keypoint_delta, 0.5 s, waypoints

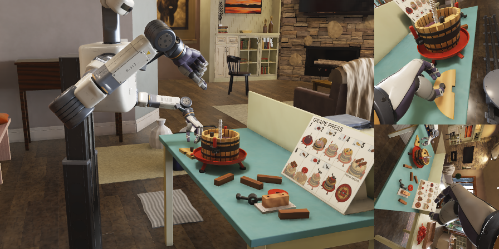R 51 188 1218, 67 74 -2, 6 -3 100, 16, tips 15 25 124, 16 69 125, 7 44 74, -10 40 66, -22 39 59. L 31 635 2094, -19 94 -29, -84 0 54, 31, tips 16 -24 124, 24 -70 125, 6 -69 125, -10 -40 66, -22 -39 60. Base. Camera 714, 0 25 97, 100 0 0

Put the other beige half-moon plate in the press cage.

R500500500t500500500i500500500m500500500r500500500l500500500 L498531499496501501506500495t499503500i500497500m500497500r500500500l501500499 B500500500
